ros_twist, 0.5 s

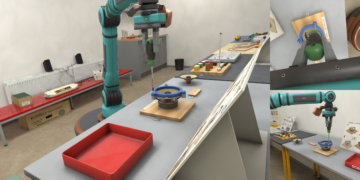R 776 -168 266, 0 0 -100, -95 -30 0, 31. Camera 1368 -647 346, -80 53 -30, 57 82 -8

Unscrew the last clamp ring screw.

twist: {linear: {x: 0.002, y: -0.003, z: 0.001}, angular: {x: 0.01, y: 0.01, z: -2.03}}
gripper: {position: 0.022}
